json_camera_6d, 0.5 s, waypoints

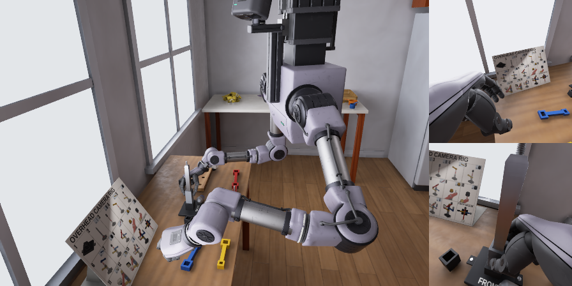R -127 251 1503, -6 100 -6, -98 -5 20, 30, tips 16 23 124, 22 69 126, 5 68 125, -12 43 56, -28 40 51. L -97 300 860, 8 64 77, 99 -1 -10, 45, tips 15 -17 125, 23 -77 125, 5 -77 125, -11 -40 66, -27 -38 60. Base. Camera 897, -5 -92 -38
{"right": {"position": [-0.127, 0.251, 1.503], "rotation": [-0.195, -0.071, -0.978, -0.979, -0.047, 0.199], "gripper": 0.030, "thumb": [0.016, 0.023, 0.124], "index": [0.022, 0.069, 0.126], "middle": [0.005, 0.068, 0.125], "ring": [-0.012, 0.043, 0.056], "little": [-0.028, 0.040, 0.051]}, "left": {"position": [-0.097, 0.300, 0.860], "rotation": [0.062, -0.772, 0.632, 0.995, -0.005, -0.104], "gripper": 0.045, "thumb": [0.015, -0.017, 0.125], "index": [0.023, -0.077, 0.125], "middle": [0.005, -0.077, 0.125], "ring": [-0.011, -0.040, 0.066], "little": [-0.027, -0.038, 0.060]}, "base": [0.000, 0.000, 0.000]}

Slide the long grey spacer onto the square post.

{"right": {"position": [-0.127, 0.252, 1.504], "rotation": [-0.195, -0.072, -0.978, -0.979, -0.047, 0.199], "gripper": 0.039, "thumb": [0.015, 0.020, 0.125], "index": [0.022, 0.074, 0.126], "middle": [0.005, 0.074, 0.125], "ring": [-0.012, 0.040, 0.062], "little": [-0.028, 0.039, 0.055]}, "left": {"position": [-0.097, 0.300, 0.860], "rotation": [0.062, -0.772, 0.632, 0.995, -0.005, -0.104], "gripper": 0.045, "thumb": [0.015, -0.017, 0.125], "index": [0.023, -0.076, 0.125], "middle": [0.005, -0.078, 0.125], "ring": [-0.011, -0.040, 0.066], "little": [-0.027, -0.037, 0.059]}, "base": [0.000, 0.000, 0.000]}
